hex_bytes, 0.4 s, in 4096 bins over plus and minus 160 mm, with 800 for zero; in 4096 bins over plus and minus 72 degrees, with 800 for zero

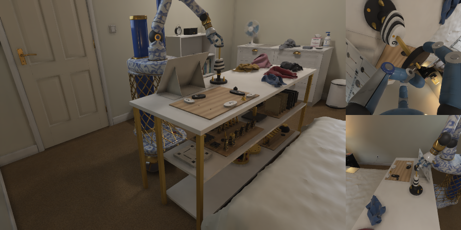R 335 199 1770, 35 87 -36, 60 -50 -63, 68, tips 0 29 103, 42 24 147, -42 24 147. Base. Camera 1249, -2 40 92, 100 5 0

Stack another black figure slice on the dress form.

7F86BDA2A8008008009FF800800800800800800800800800800800800
